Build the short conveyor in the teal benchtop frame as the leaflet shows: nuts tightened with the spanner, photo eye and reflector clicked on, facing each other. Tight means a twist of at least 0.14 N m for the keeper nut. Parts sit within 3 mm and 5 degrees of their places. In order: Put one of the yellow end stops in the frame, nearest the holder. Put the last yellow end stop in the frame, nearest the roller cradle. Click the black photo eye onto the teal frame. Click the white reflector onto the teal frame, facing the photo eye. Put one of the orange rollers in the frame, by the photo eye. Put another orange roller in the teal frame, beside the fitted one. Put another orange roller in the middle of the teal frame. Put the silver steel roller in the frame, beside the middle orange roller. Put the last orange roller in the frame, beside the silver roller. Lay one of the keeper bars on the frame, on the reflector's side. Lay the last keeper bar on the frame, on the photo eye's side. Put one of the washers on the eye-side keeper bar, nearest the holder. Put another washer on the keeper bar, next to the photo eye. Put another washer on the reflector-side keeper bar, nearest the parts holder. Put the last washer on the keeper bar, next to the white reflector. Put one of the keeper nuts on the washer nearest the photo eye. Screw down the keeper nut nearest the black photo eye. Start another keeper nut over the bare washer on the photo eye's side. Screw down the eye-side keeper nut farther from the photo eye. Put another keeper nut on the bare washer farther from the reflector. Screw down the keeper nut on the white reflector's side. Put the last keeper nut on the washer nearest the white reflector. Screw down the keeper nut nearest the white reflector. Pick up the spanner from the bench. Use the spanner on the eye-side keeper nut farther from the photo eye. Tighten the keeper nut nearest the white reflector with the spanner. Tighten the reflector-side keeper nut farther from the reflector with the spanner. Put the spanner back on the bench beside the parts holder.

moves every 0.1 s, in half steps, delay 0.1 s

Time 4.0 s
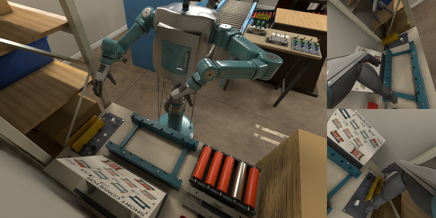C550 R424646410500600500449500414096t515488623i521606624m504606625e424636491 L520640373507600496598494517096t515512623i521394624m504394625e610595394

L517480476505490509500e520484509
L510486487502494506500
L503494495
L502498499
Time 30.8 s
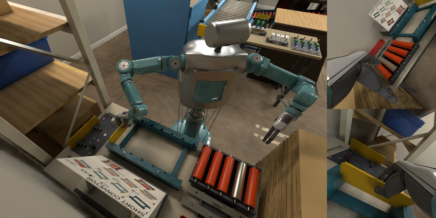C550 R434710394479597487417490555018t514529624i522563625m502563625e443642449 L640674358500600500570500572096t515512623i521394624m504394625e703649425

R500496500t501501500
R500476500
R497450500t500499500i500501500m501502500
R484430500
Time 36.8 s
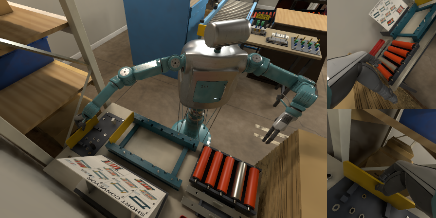C550 R369713391487597477412500547000t516538624i521552625m507553625e445649444 L640674358500600500570500572096t515512623i521394624m504394625e703649425

R534440491500482500500
R550450485500470500500
R559456483500462500500i498476486m502487492
R563460483500460497500e499440540
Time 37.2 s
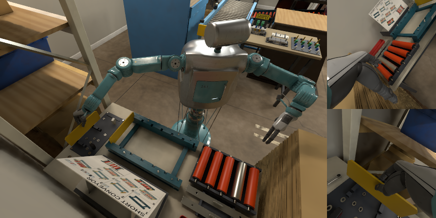C550 R376701389490596476406499535000t516538624i520553625m502551625e443637452 L640674358500600500570500572096t515512623i521394624m504394625e703649425

R565460481500460497500
R565460481499460498500
R565460481500460500500
R563458480500460500500
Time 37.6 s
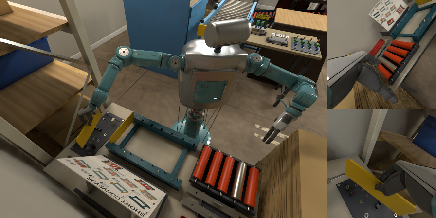C550 R390693385498597474400500507000t517538623i521553625m505552625e443625460 L640674358500600500570500572096t515512623i521394624m504394625e703649425

R563458480499460498500
R563460480499460498500
R565464478500460500500
R568470479500460500500
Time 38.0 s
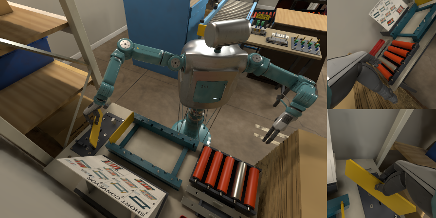C550 R403685381505597474402499478000t517538623i522553625m505552625e445617466 L640674358500600500570500572096t515512623i521394624m504394625e703649425

R569478478502460499500
R572486478500462497500t503537480m501486492
R574490477499462498500
R574494477500460500500
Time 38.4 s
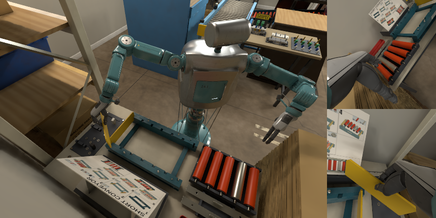C550 R418681376512597478413500451000t517538624i521553625m504552625e446614469 L640674358500600500570500572096t515512623i521394624m504394625e703649425

R574496477500460500500
R572498475499460498500
R572500475499462498500
R574500477500462500500
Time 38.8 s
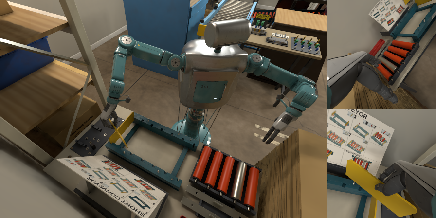C550 R434680371518597482430499428000t517538624i521553625m501551625e446615468 L640674358500600500570500572096t515512623i521394624m504394625e703649425

R574500477500460500500
R574500477500460500500
R574502477500462500500t502537480m504487492
R574504477502462499500
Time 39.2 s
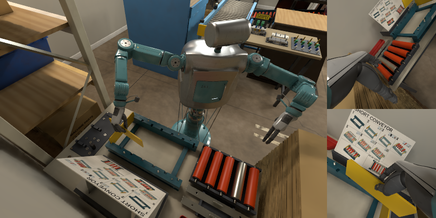C550 R450681366522597488454499411000t517538624i521553625m501551625e445618465 L640674358500600500570500572096t515512623i521394624m504394625e703649425

R574506477502460499500
R574506477499460498500
R574506477499462498500
R575504475500462500500
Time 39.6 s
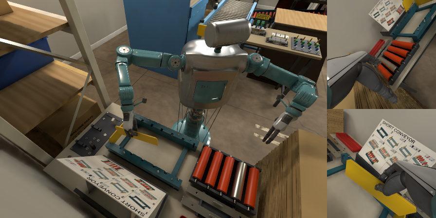C550 R465682361525597495481500402000t516538624i521553625m502551625e443626459 L640675358500600500570500572096t515512623i521394624m504394625e703649425

R574506474500460500500
R572508475499460498500
R574508477499462498500t501537480m503486491
R574506477500462500500
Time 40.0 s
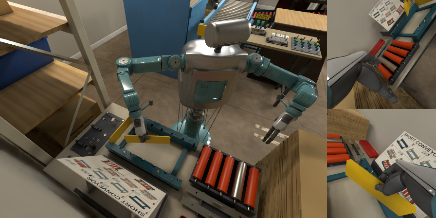C550 R481684356526597502509500400000t516538624i521553625m502551625e443640448 L640675358500600500570500572096t515512623i521394624m504394625e703649425

R575508475500460500500
R575508475500460500500
R574506477500462500500
R574506477500462500500e538532433
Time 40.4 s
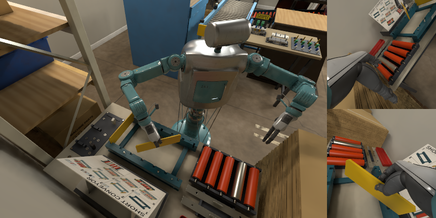C550 R497686351524597509537500407000t516538624i522553625m504552625e448653435 L640675358500600500570500572096t515512623i521394624m504394625e703649425

R576506477500462500500
R576508477500462500500
R576508477500462500500
R575506475500460500500
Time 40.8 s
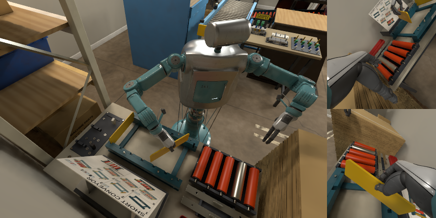C550 R512688347520597516562500421000t516538624i522553625m504552625e458659420 L640674358500600500570500572096t515512623i521394624m504394625e703649425

R574506477498460501500
R572508478498462501500
R565514481500468500500
R551518484500474500500
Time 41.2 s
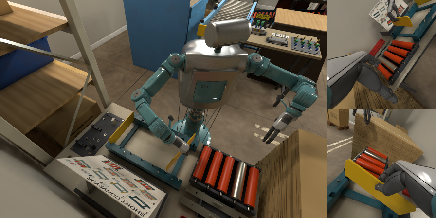C550 R528690342514597521582500442000t516538624i522553625m504552625e471662406 L640675358500600500570500572096t515512623i521394624m504394625e703649425

R531526490499486498500
R512528496
R503518500
R500504500
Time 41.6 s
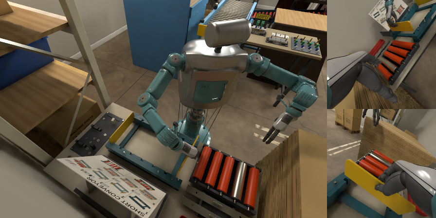C550 R535696340513597522588499453000t516538624i522553625m504552625e478664401 L640675358500600500570500572096t515512623i521394624m504394625e703649425

hold
R500498500
hold
hold
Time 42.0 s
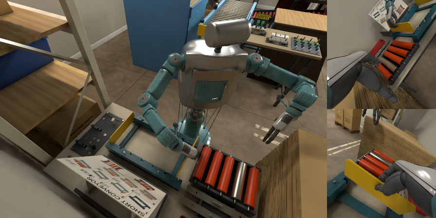C550 R535697340513597522588499453000t516538624i522553625m504552625e478665401 L640675358500600500570500572096t515512623i521394624m504394625e703649425

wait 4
Rt500536480m501485491
R498498501
hold
hold
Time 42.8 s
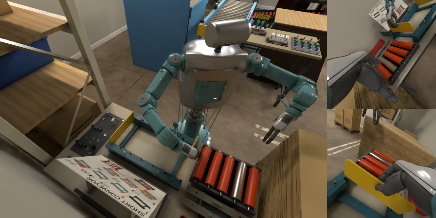C550 R535697340513597522588499453000t516538624i522553625m504552625e478665402 L640675358500600500570500572096t515512623i521394624m504394625e703649425

hold
R500502500497494500500
R500508500495488497500
R500512500495490497500
R500512500497494497500
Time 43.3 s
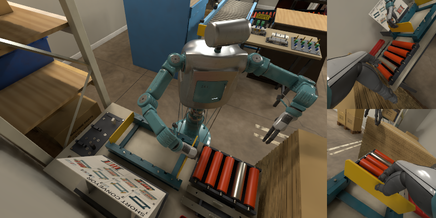C550 R535698340513597521590498456000t516538624i522552625m504552625e479665402 L640674358500600500570500572096t515512623i521394624m504394625e703649425

R500508500
hold
hold
hold
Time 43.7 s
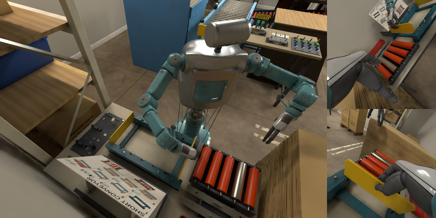C550 R535700340514597520591496459000t516538624i522552625m504552625e479666402 L640675358500600500570500572096t515512623i521394624m504394625e703649425

hold
hold
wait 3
R502500499497500500500
R502504499
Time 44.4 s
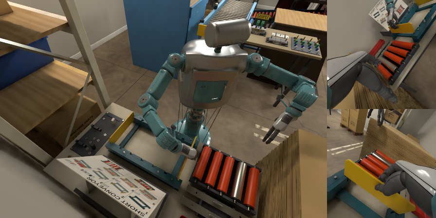C550 R535700340513597520591496459000t516538624i522552625m504552625e479666402 L640675358500600500570500572096t515512623i521394624m504394625e703649425

R502508499
R502510499499502498500
R502510499
R500508500
